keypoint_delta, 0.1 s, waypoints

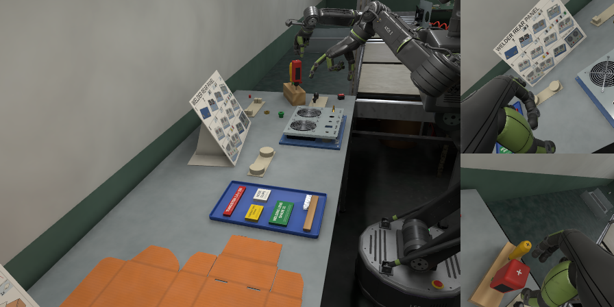R 325 429 1845, -2 100 1, -13 -1 99, 50, tips 15 14 124, 23 79 126, 6 79 125, -10 40 66, -21 39 59. L 338 361 1187, 1 100 0, 94 -1 -35, 61, tips 14 -6 125, 19 -31 88, 4 -132 119, -9 -33 68, -19 -34 62. Base. Camera 690, -3 47 88, 100 7 0

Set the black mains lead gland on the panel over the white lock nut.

R564505502500500511503502484t500511499i500494499m500494499r500500499l500500499 L500500501506499497497500500t500499500i500500500r500500499l501500501 B500500500
